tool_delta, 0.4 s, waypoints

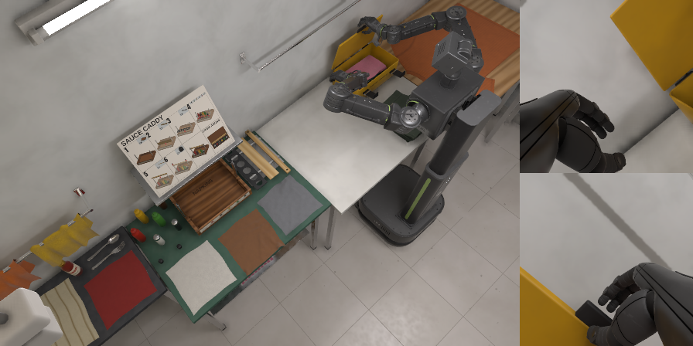R 389 1471 1647, -43 74 51, -48 -67 57, 26, tips 13 20 104, 18 58 106, 3 58 105, -11 60 102, -23 61 91. L 250 1590 1399, -19 95 24, 60 31 -73, 26, tips 12 -20 105, 17 -59 105, 4 -59 106, -11 -59 102, -23 -61 92. Base. Camera 1821, -9 87 48, 99 10 0

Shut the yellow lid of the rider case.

R500499509500500500501t500500500i500501499m500501500r500500500l500500500 L500500500t500500500i500499500m500499500r500500499l500500500 B500500500
